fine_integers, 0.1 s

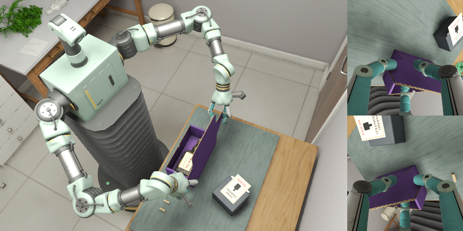R 569 -79 184, 10 45 -89, -73 -57 -37, 35, tips 0 -26 147, 23 13 147, -22 13 147. L 519 268 185, 23 -40 -89, 86 -34 38, 36, tips 0 26 147, 23 -13 146, -23 -13 147. Base. Camera 854 -365 1314, -39 39 -83, 80 59 -10
56879,-7921,18399,-24356,11061,1374,3547,0,-2551,14680,2263,1265,14655,-2232,1290,14655,51935,26846,18499,22394,14375,-352,3574,0,2570,14692,2254,-1251,14628,-2252,-1325,14665,0,0,0

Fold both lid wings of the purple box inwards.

56584,-7949,18450,-23333,13710,1692,3559,0,-2561,14680,2213,1346,14670,-2217,1341,14672,51673,26839,18518,21046,16784,-735,3626,0,2567,14697,2260,-1288,14636,-2332,-1348,14647,4,-15,-2
